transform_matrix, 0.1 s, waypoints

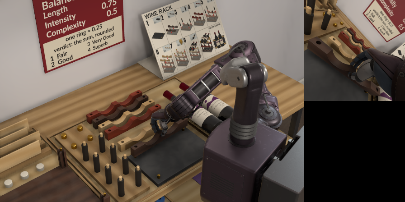R 456 -199 81, 2 -2 -100, 98 -20 3, 17, tips 12 24 104, 20 54 105, 5 54 105, -9 36 47, -18 35 42. Base. Camera -326 833 1209, 49 -62 -61, -79 -62 -1
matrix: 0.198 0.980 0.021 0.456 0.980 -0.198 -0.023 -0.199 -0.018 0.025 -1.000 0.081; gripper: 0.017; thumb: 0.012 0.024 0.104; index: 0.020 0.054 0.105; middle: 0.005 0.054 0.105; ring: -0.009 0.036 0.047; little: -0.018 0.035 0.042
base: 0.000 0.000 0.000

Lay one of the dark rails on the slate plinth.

matrix: 0.205 0.979 0.012 0.457 0.979 -0.205 -0.012 -0.198 -0.009 0.014 -1.000 0.077; gripper: 0.002; thumb: 0.013 0.042 0.098; index: 0.019 0.045 0.102; middle: 0.005 0.046 0.102; ring: -0.009 0.035 0.047
